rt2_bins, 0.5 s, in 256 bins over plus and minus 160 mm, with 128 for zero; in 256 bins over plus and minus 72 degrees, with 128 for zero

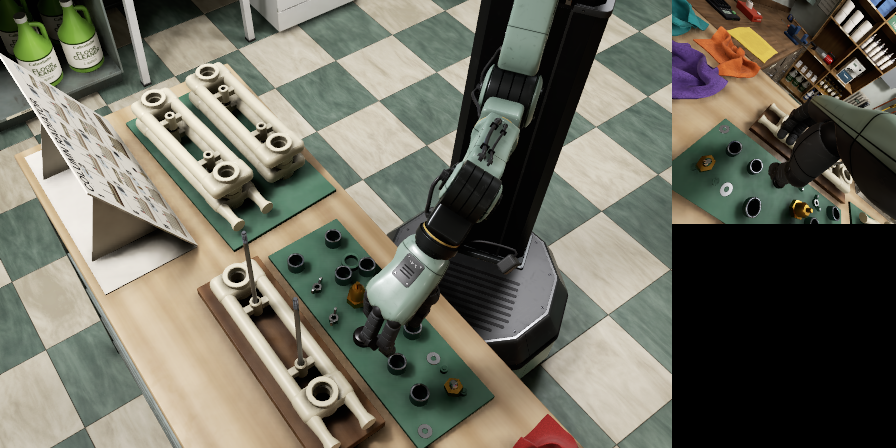R 683 -37 142, -2 -2 -100, 89 -46 0, 44, tips 20 24 149, 31 88 150, 8 88 150, -14 48 80. Base. Camera 1227 77 1126, -56 -23 -79, -38 93 0

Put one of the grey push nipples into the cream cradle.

0 124 130 81 127 128 120 157 128 128 128 128 128 128 128 128 128 128 128 128 128 128 128
